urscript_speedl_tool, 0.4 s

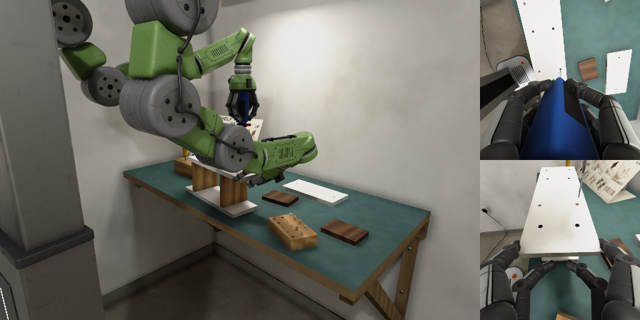R 48 358 995, -50 60 62, 78 0 62, 114, tips 19 -66 147, 18 64 147, -18 15 144, -18 -14 144. L 10 160 1105, 0 100 -2, 86 1 51, 17, tips 21 15 144, 18 -18 145, -18 -17 145, -18 17 145. Base. Camera 503, 0 28 96, 100 0 0

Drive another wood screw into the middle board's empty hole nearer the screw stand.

speedl(in_tool([0.000, 0.000, 0.000, 0.00, 0.00, 0.00]), a=5) # right
rq_move(50) # right
set_thumb([-0.002, -0.053, -0.002]) # right
set_index([0.000, 0.078, 0.007]) # right
set_middle([0.000, 0.077, 0.007]) # right
set_ring([0.000, -0.075, 0.006]) # right
speedl(in_tool([-0.002, -0.002, 0.026, 0.00, 0.00, 0.02]), a=5) # left
rq_move(250) # left
set_thumb([0.000, 0.000, 0.000]) # left
set_index([0.000, 0.000, 0.000]) # left
set_middle([0.000, 0.000, 0.000]) # left
set_ring([0.000, 0.000, 0.000]) # left
set_base([0.000, 0.000, 0.000])
